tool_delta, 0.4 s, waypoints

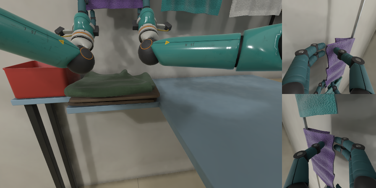R 8 -115 566, -8 -64 76, -8 77 64, 23, tips 0 -20 145, 12 20 146, -12 20 147. L -184 -96 531, -11 -64 76, 7 -77 -63, 20, tips 0 20 145, 12 -17 147, -12 -17 147. Base. Head -8 23. Camera 979, 0 39 92, 100 0 0

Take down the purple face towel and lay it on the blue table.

R500500500500500500485t500508500i500492500m500492500 L500500500500500500484t500492500i500509500m500509500
